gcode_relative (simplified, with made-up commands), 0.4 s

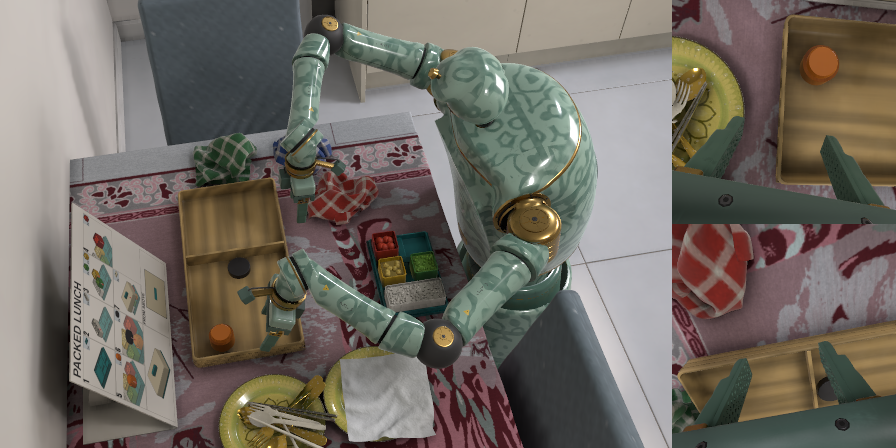R 551 -78 124, 10 2 -100, 4 100 2, 66. L 689 219 122, 35 -8 -93, -24 -97 -1, 76. Base. Camera 768 1131 1629, -15 -60 -79, -97 26 -1

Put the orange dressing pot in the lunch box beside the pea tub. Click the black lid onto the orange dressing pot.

T1 G91 G1 X25.6 Y3.1 Z-4.5 A1.4 B3.1 C-14.4 S68.1
T2 G91 G1 X11.0 Y-9.2 Z-4.2 A0.0 B0.2 C0.5 S75.8
